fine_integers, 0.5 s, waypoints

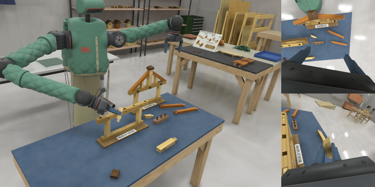R 882 1 1010, 30 86 -42, 85 -5 52, 21. L 530 530 1252, 0 0 -100, 0 100 0, 110. Base. Camera 1867 -348 1651, -81 39 -44, 40 91 8
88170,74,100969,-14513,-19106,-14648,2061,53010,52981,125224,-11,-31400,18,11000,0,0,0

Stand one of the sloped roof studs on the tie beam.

84659,3783,104614,-17601,-12537,-16590,0,52980,53056,125223,-10,-31398,23,11000,0,-4,2
